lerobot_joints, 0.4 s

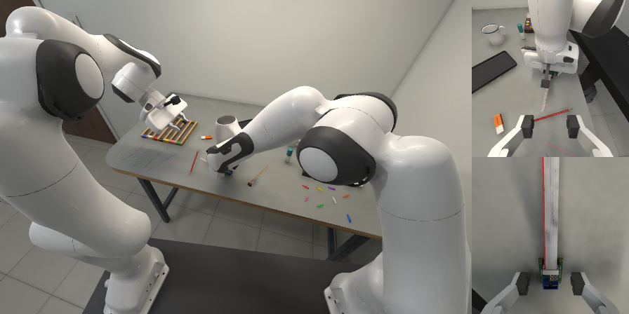R joints 54 35 -6 107 7 36 -20, 483 120 23, 1 2 -100, 90 -43 0, 50. L joints -2 6 -11 124 47 85 43, 536 316 222, -20 -78 -60, -97 26 0, 40. Camera -85 10 715, 68 8 -73, 12 -99 0
{"right_j1.pos": 54.1, "right_j2.pos": 35.4, "right_j3.pos": -5.8, "right_j4.pos": 107.4, "right_j5.pos": 6.5, "right_j6.pos": 36.4, "right_j7.pos": -20.3, "right_grip.pos": 63, "left_j1.pos": -1.5, "left_j2.pos": 5.6, "left_j3.pos": -10.7, "left_j4.pos": 124.2, "left_j5.pos": 46.7, "left_j6.pos": 84.6, "left_j7.pos": 42.9, "left_grip.pos": 50}

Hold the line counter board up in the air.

{"right_j1.pos": 54.0, "right_j2.pos": 36.2, "right_j3.pos": -5.6, "right_j4.pos": 107.3, "right_j5.pos": 6.6, "right_j6.pos": 35.6, "right_j7.pos": -20.3, "right_grip.pos": 63, "left_j1.pos": -1.5, "left_j2.pos": 5.6, "left_j3.pos": -10.7, "left_j4.pos": 124.2, "left_j5.pos": 46.7, "left_j6.pos": 84.6, "left_j7.pos": 42.9, "left_grip.pos": 50}
